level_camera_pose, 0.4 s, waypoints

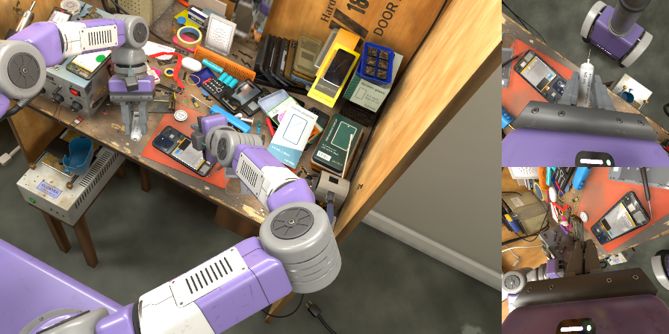R 31 901 629, -33 68 65, 24 73 -65, 7. L -112 948 649, 12 82 -56, -99 13 -3, 26. Camera 1039, 14 85 51, 99 -17 0
R508725407467568565524573435007 L472737412512582444401513497026

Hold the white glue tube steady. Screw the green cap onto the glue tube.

R501724400446554565532584456005 L478737415536575444413507452024
